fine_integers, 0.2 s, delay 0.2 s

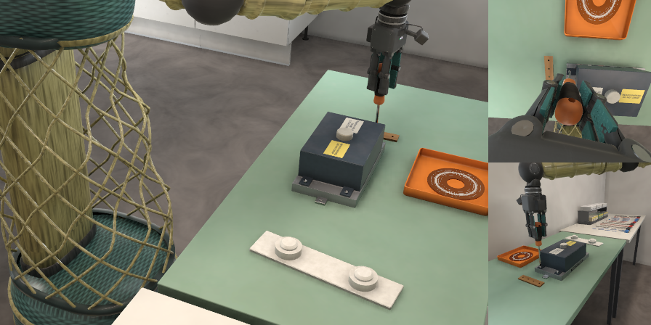R 830 94 1009, 0 0 -100, -23 -97 0, 30. Camera 1088 -1362 1701, -32 78 -54, 92 40 3
83049,9435,100908,-31165,3583,2,3041

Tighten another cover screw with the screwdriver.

83182,9537,100679,-27460,15155,4,2111
